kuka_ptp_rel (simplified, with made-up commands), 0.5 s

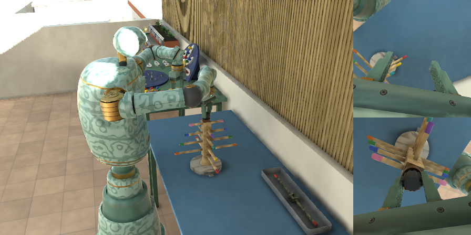R joints 101 -2 -92 78 130 -108 -27, 441 78 316, 0 -1 -100, -62 -78 1, 35. L joints 93 83 -73 142 144 -123 74, 287 317 353, 0 0 -100, 48 87 0, 70. Torso joints 365. Base. Camera 377 -1483 1058, -5 90 -44, 100 4 -3

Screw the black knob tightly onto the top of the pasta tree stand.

R: PTP_REL {A1 8.44, A2 -1.12, A3 -10.76, A4 0.39, A5 5.13, A6 12.41, A7 51.55}
R: GRIP(0.4)
L: PTP_REL {A1 -0.01, A2 -0.05, A3 -0.02, A4 -0.06, A5 -0.01, A6 -0.02, A7 0.00}
